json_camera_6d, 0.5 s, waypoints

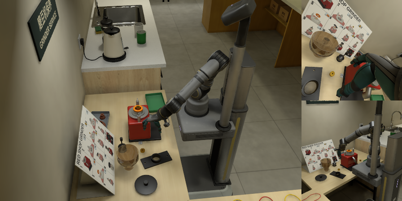R 9 157 1496, 1 78 63, -94 -21 27, 74, tips 12 -4 104, 20 83 106, 5 83 105. Base. Camera 1252, -1 -78 -62
{"arm": {"position": [0.009, 0.157, 1.496], "rotation": [-0.339, 0.594, -0.730, -0.941, -0.206, 0.269], "gripper": 0.074, "thumb": [0.012, -0.004, 0.104], "index": [0.020, 0.083, 0.106], "middle": [0.005, 0.083, 0.105]}, "base": [0.000, 0.000, 0.000]}

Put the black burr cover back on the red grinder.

{"arm": {"position": [0.030, 0.286, 1.543], "rotation": [-0.224, 0.608, -0.762, -0.974, -0.125, 0.187], "gripper": 0.075, "thumb": [0.013, -0.004, 0.104], "index": [0.020, 0.083, 0.106], "middle": [0.005, 0.083, 0.105]}, "base": [0.000, 0.000, 0.000]}
